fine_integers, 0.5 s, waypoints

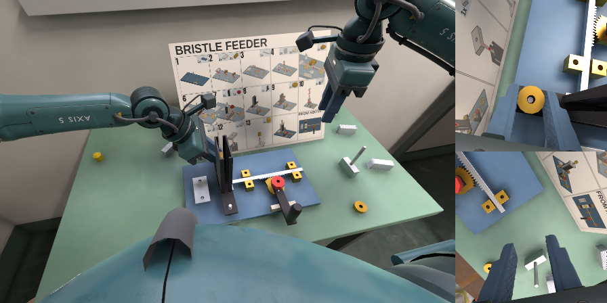R 400 -301 981, 0 0 -100, 94 -34 0, 32. L 422 -58 862, 0 -58 -82, -100 0 -1, 27. Base. Head -12 50. Camera 105 -16 1257, 63 -13 -77, -21 -98 0
39992,-30063,98142,-25746,-17978,45,3229,42218,-5799,86215,18673,-18781,5961,2702,0,0,0,-2105,8714

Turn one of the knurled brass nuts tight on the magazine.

39962,-30114,98189,-25744,-17982,43,3229,42413,-5841,86215,13788,-21942,4402,0,-6,-6,-3,-2102,8658
